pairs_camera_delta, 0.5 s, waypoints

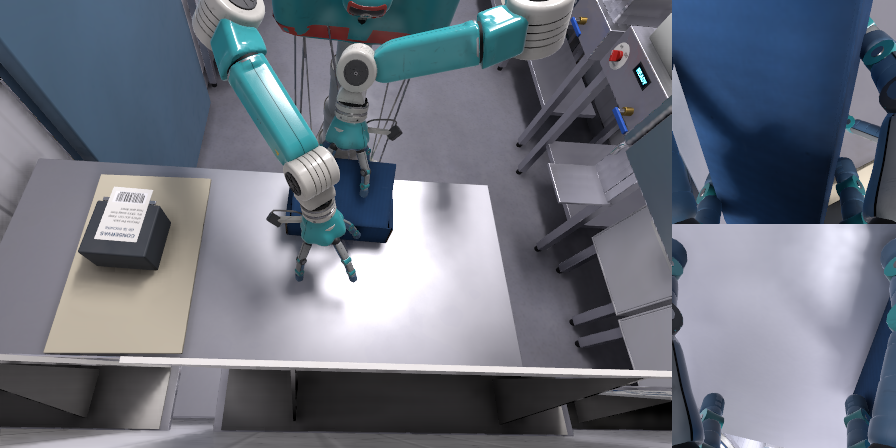R -15 61 751, 11 66 74, 76 -54 36, 126, tips 0 -73 123, 73 0 123, 0 74 123, -72 0 123. L 12 -96 768, -11 80 59, 69 49 -53, 111, tips 0 61 126, 68 0 121, 0 -63 123, -60 0 127. Base. Camera 1649, 8 -45 -89

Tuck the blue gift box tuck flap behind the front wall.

R: position x=+0 y=+1 z=+0 rotation rx=+0.0 ry=+0.2 rz=+0.5 thumb thumb_x=+0 thumb_y=+0 thumb_z=+0 index index_x=+1 index_y=+0 index_z=+0 middle middle_x=+0 middle_y=-1 middle_z=+0 ring ring_x=+0 ring_y=+0 ring_z=+0 | L: position x=+0 y=+9 z=+10 rotation rx=+15.9 ry=+1.3 rz=+0.4 grip=-26 thumb thumb_x=+0 thumb_y=-17 thumb_z=+1 index index_x=-12 index_y=+0 index_z=+5 middle middle_x=+0 middle_y=+6 middle_z=+1 ring ring_x=+13 ring_y=+0 ring_z=+2 | base forward=+0 left=+0 turn_left=+0.0
